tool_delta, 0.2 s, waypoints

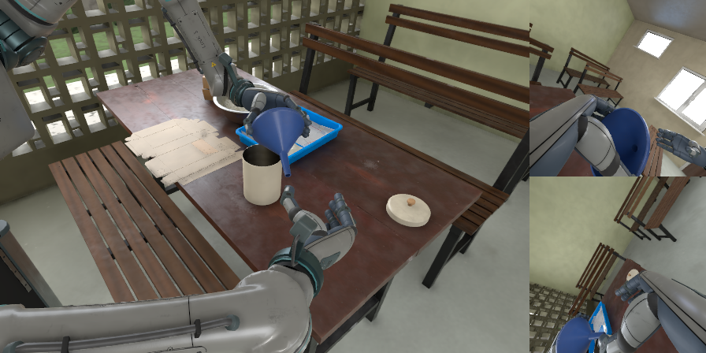R 81 338 372, -16 1 99, 92 36 14, 69, tips 15 5 122, 21 89 123, 4 89 123, -13 88 120, -28 88 104. L 36 344 596, 16 26 -95, -99 3 -16, 93, tips 15 16 118, 21 -106 118, 4 -104 122, -13 -105 120, -28 -98 100. Camera 624, 1 62 78, 100 -1 0

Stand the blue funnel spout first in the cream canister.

R500500490500500500501t500499500i500500500m500500500r500502500l500502499 L497502486498481503499t500494501i500507502m500503501r500500500l500499500
